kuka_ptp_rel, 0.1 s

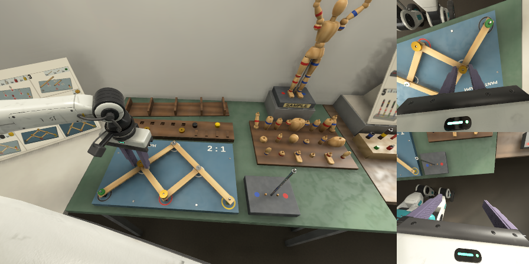R joints 101 85 -70 132 -67 112 -128, 280 -342 300, 0 0 -100, 0 -100 0, 128. L joints 64 68 -81 121 -106 82 -121, 364 292 62, 0 0 -100, -8 100 0, 36. Torso joints 340. Base. Head 16 50. Camera 144 21 564, 62 18 -76, 28 -96 0

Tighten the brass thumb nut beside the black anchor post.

L: PTP_REL {A1 -0.76, A2 -0.07, A3 0.89, A4 0.01, A5 -0.14, A6 0.31, A7 11.18}
